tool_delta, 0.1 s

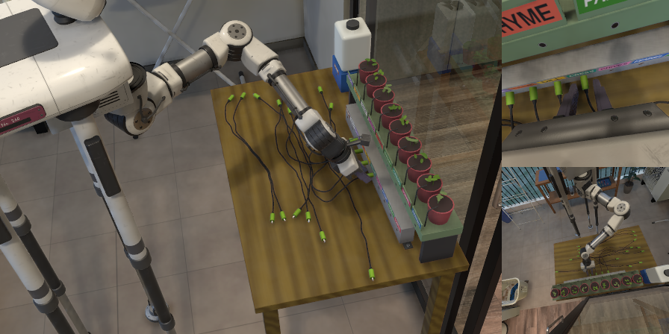R 202 1294 1189, 56 82 9, 17 0 -99, 29. Base. Camera 1335, -7 72 69, 100 10 0

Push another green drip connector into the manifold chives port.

R499503480497500504500
